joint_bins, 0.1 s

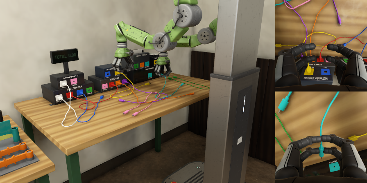R joints -13 -11 46 53 34 -107 -22, 467 -107 47, 0 0 -100, 36 93 0, 0, tips 17 -4 128, 18 5 129, -18 11 128, -18 -10 128. L joints 8 -15 48 74 50 -135 -47, 461 249 146, 0 0 -100, -1 100 0, 27, tips 18 21 131, 18 -21 131, -18 -21 131, -18 21 131. Torso joints 843. Base. Camera -666 1097 477, 72 -62 -31, -65 -76 -2

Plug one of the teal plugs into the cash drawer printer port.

129 142 118 120 125 135 102 0 128 128 128 128 128 128 128 128 128 128 128 128 128 128 128 128 128 128 128 54 128 128 128 128 128 128 128 128 128 128 128 128 128 128 128 128
